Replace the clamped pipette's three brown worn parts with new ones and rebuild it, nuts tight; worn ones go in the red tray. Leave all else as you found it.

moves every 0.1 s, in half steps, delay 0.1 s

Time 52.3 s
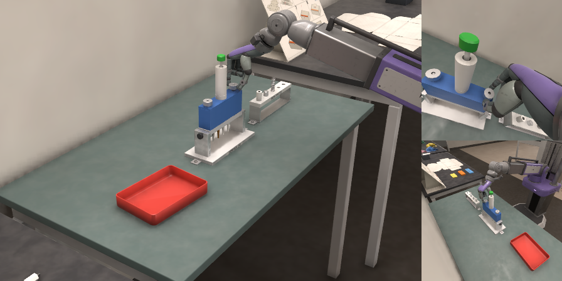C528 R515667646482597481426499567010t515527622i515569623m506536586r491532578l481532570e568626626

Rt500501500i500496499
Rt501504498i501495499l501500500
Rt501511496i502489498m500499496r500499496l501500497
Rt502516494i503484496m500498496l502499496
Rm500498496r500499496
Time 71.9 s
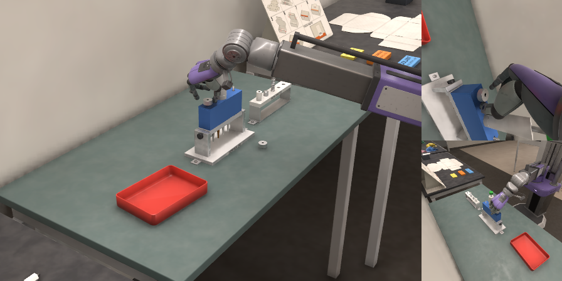C528 R496668624512588545403500525016t515523622i515570623m506536586r491531578l481532570e542627592

R547496461t500501499
R514496448t501500500
R489500442t501499500
R480502438i502489500
R459500470i502484500
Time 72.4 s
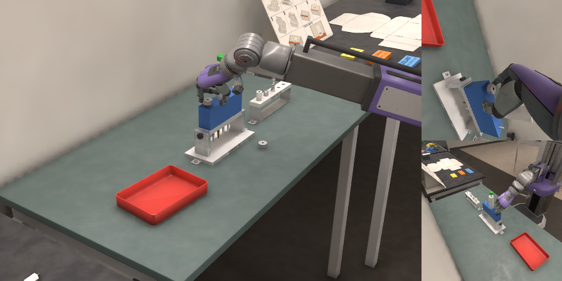C528 R499668612511588546403500525018t515524622i515577623m506536586r491531578l481532570e546628582

R442496511
R457498541i500499500
R492498553i500502500
R516498558i500503500
R526500561t493504500
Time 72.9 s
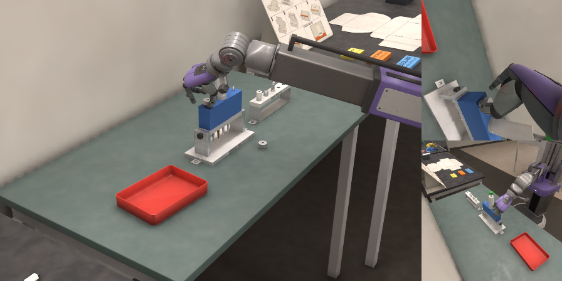C528 R492667617512588545403500525021t523517623i515570623m506536586r491531578l481532570e538627586

R547502533t491511499
R564500490
R546496459t500502499
R511496447t501500500
R488498440
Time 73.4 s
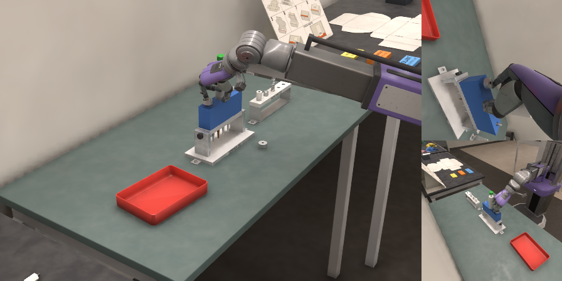C528 R501667619511588546403499525019t514525622i513581623m506536586r491531578l481532570e548628587

R481502439t501499500i502488500
R460498472i502484500
R440498508
R451498519i500499500
R480498509i500502500
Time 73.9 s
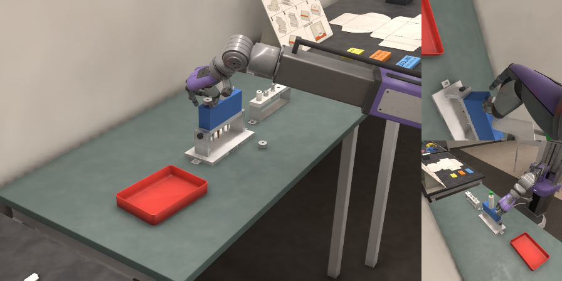C528 R491668613512588546403500525013t515524622i515568623m506536586r491531578l481532570e537627583

Ri500503500
hold
hold
R509498523
R515498545
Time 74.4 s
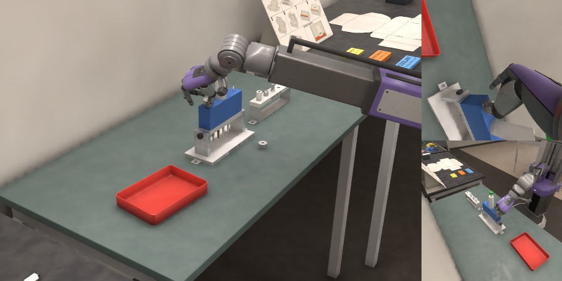C528 R490668614511588546403500525015t515524622i515571623m506536586r491531578l481532570e537627583

R518498559
R526500561t491501500
R548502539t487506500
R562500496t493508499
R546498459t499502500
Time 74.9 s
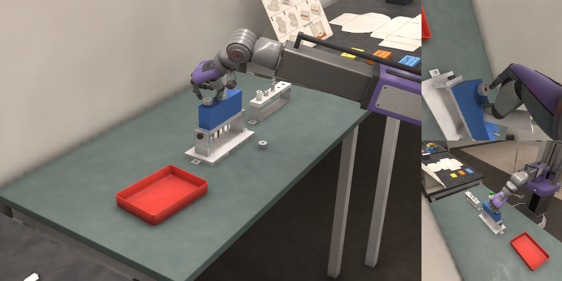C528 R500668623511588545403500525015t514524622i515571623m506536586r491531578l481532570e546628591

R511498447t501500500
R488500440
R478500439i502488500
R460498472t501500500i502484500
R442496511i501490500
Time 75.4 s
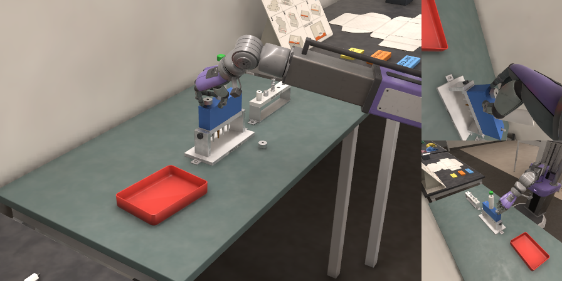C528 R497668611511588546403500525015t515524622i515571623m506536586r491531578l481532570e543628581

R457498541i500499500
R492498553i499502500
R517498557i500503500
R526500561t492503500i500502500
R546502535t489510499
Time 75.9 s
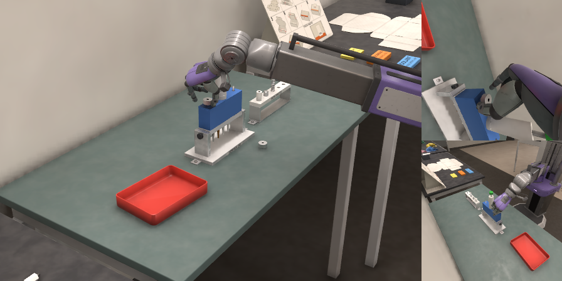C528 R494668622512588545403500525020t518519623i515570623m506536586r491531578l481532570e540627591

R563500493
R547496458t500502500
R512496446
R488500440t502499500i501496500
R479502440i502487500
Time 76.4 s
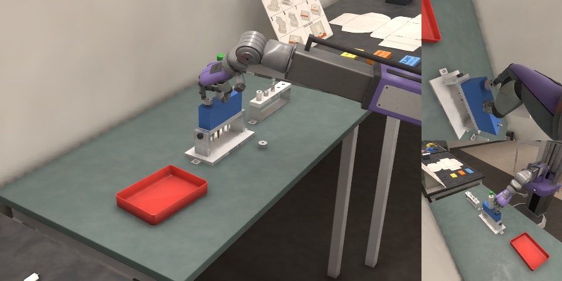C528 R500668616511588546403499525021t514525622i513583623m506536586r491531578l481532570e547628584

R460500472i502483500
R442498511
R457498541i500499500
R492498553i500503500
R517496557
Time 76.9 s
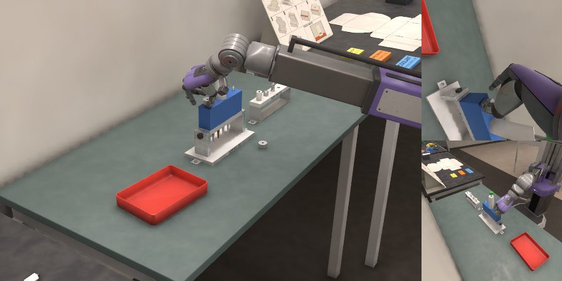C528 R491668616512588545403500525017t522520622i515569623m506536586r491531578l481532570e538627586

R525500559t492504500
R543502530t493511499
R563498489t498505499i500501500
R546496459t501501500
R514496448
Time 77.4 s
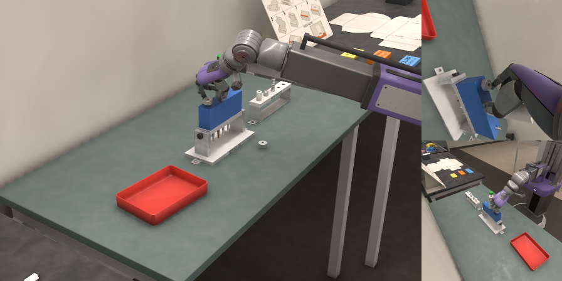C528 R502668621511588546403499525016t514525622i514575623m506536586r491531578l481532570e548628589

R489500442
R480500442i502488500
R460498475i502485500
R442498511i501491500
R459500540i500499500
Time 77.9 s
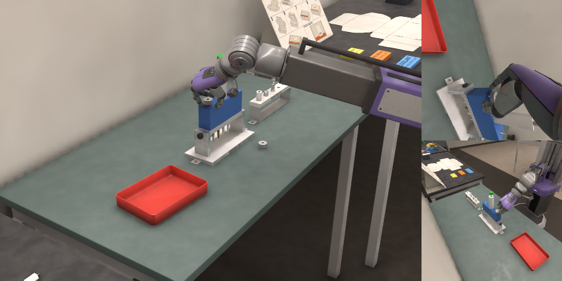C528 R493668612512588546403500525013t515524622i516568623m506536586r491531578l481532570e540627582

R494498552i499502500
R516496558i499503500
R521500560t493505499
R525502531t495512498
R531498493500502500500t498505499
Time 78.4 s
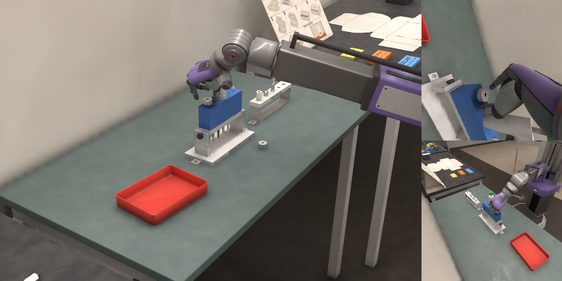C528 R494668624512588545403500525017t515522622i515571623m506536586r491531578l481532570e540627591

R520494467500516500500t500501500
R502490460500528500500t501499500
R493492472501522502500
hold
R504498500500502500500
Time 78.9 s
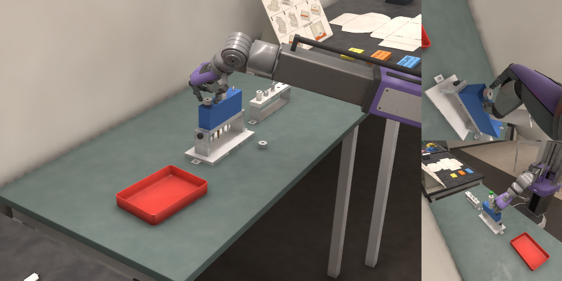C528 R496667618517588544407499538015t515524622i515571623m506536586r491531578l481532570e539627584

hold
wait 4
Rt501503500i501493499
Rt501504500
Rt500504500
Rt500504500i500502500
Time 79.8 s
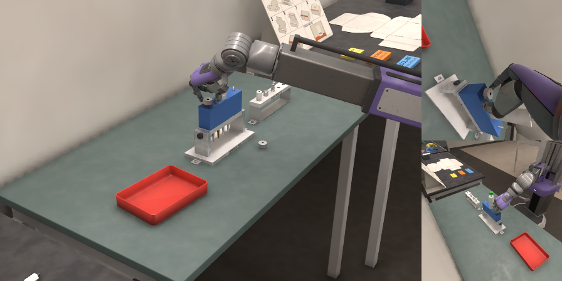C528 R496667618517588543408500538010t515527622i515567623m506536586r491531578l481532570e539627584

Ri500503500
Rt500501500i500499500
Rt501507498i501492499m500499498r500499497l501500498
Rt501513495i502485497m500498496r500499496l502499496
R502498499500496500500t501515495i502485497m500498496r500499496
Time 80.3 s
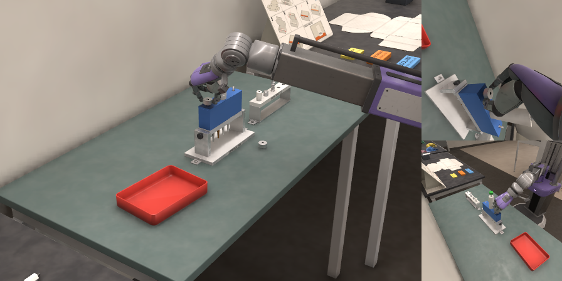C528 R496667618517588543408500538007t515530622i515568623m506536585r491531577l482532569e539627584

R502498499500490500500i502485497m500498496r500499496l502500496
R503498498500482500500t502514495m500498496r500499496l502500496
R504498500500474500500m500499496r500499496l501500496
R504496500500468500500m500499496r500499496l501499496
R505496501500464500500m500499496r500499496l500499496
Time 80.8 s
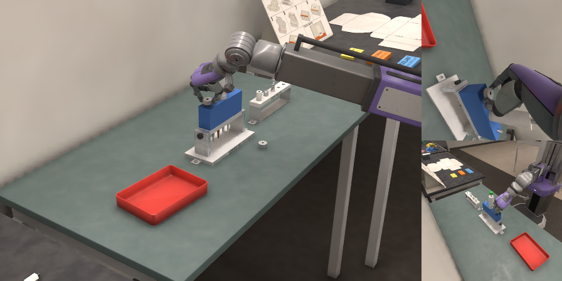C528 R496667618511588546403500524005t514531621i515567623m507533579r492529572l483531562e543627587

R507498500500462500500m500499496r500499496
R507498500500462500500m500499496r500499496l500500498
R505494501498466501500m500499496r500500496l501501498
R504486500498470501500
R510468497498480501500t503513496m500500497r500500497
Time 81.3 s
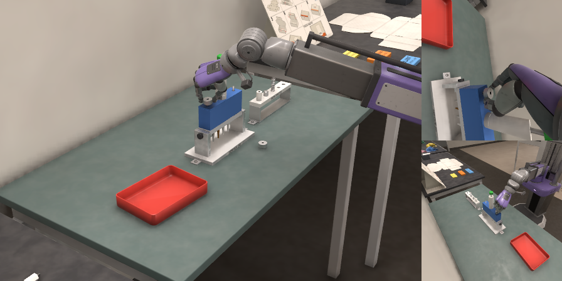C528 R497667618497588547400500493004t515531621i515567623m507532573r492528566l483531557e550626594

R517446493
R534458482500498500500
R553506469m500500498r500501498
R566554462
R565578464
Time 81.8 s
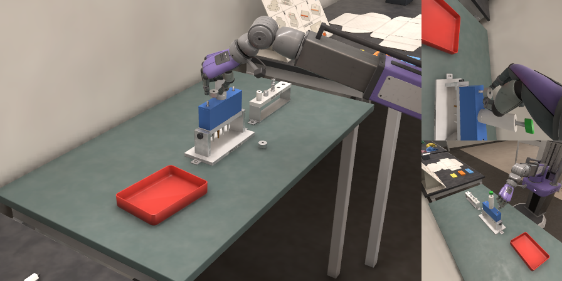C528 R504663613493588547401500486004t516531621i516567623m507532571r492528565l484531556e560625590

R556590469
R548594472
R541598476
R536600479
R527596487
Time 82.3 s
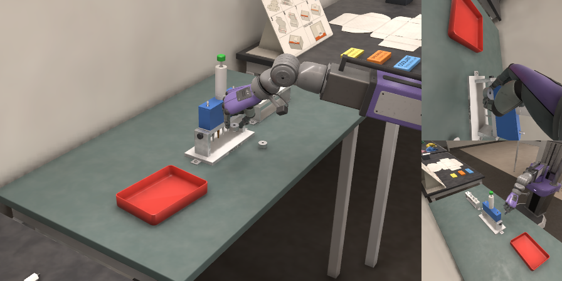C528 R517686606493588547401500487004t516531621i516566623m507532570r492529565l484531556e572646583

R518586492
R511570496
R505554497t500513496r500500498
R502534499
hold
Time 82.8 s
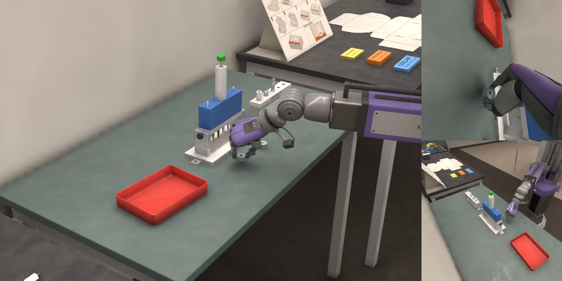C528 R520706604494588547401500487004t516531621i516566623m507532570r492529565l484531556e575660582

R503500501
R503498501
hold
Rt501510497i501489498
Rt500504499i500496499r500500499
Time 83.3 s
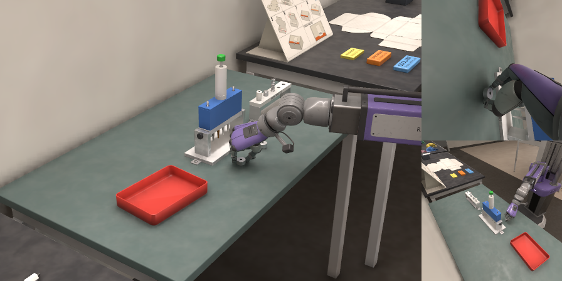C528 R520707604494588547401500487004t515531621i516566623m507532570r492529565l484531556e575661582

Rt500499500i500501500r500500501l500500501
Rr499500500l499500500
Rt500499500i500501500r500500499l500500499
Ri500501500r500500499l501500500
Rt500497500i500503500l501500500
